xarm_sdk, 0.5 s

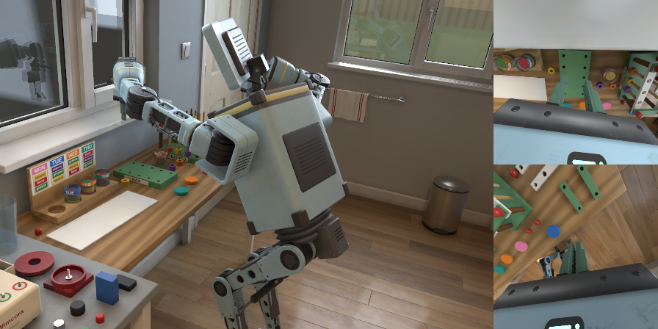R 438 -390 255, 0 0 -100, -17 -99 0, 3. L 654 165 253, 0 1 -100, 6 -100 -1, 32. Base. Camera -788 1291 832, 54 -75 -39, -78 -61 9
right.set_servo_cartesian([438.4, -389.8, 255.1, -179.9, -0.1, -9.9])
right.set_gripper_position(23)
left.set_servo_cartesian([654.4, 165.4, 252.7, -179.6, 0.1, 3.3])
left.set_gripper_position(244)
base.move(0.0, 0.0, 0.0)

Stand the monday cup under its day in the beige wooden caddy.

right.set_servo_cartesian([438.4, -389.9, 255.0, -179.9, -0.1, -9.9])
right.set_gripper_position(50)
left.set_servo_cartesian([636.1, 71.5, 173.0, -180.0, 0.0, 11.0])
left.set_gripper_position(564)
